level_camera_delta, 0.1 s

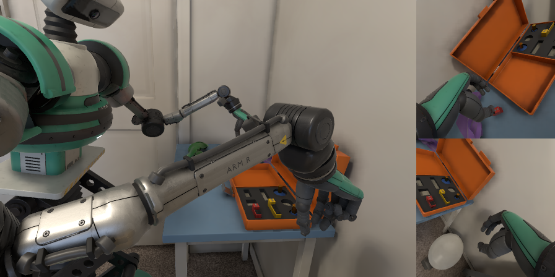R 191 264 337, 0 100 0, 86 0 51, 24, tips 15 27 124, 24 66 125, 7 66 125, -10 41 66, -22 39 60. L 162 302 886, 0 100 -1, -94 0 34, 33, tips 15 -22 124, 24 -70 125, 6 -70 125, -10 -40 65, -21 -39 59. Base. Camera 1175, 1 31 95, 100 -3 0

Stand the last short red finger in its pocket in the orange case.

R500500500t500500500m500500500r500500500l500500500 L498524523500508500501t500500500i499499500m501498500r500500501l500499500 B500500500
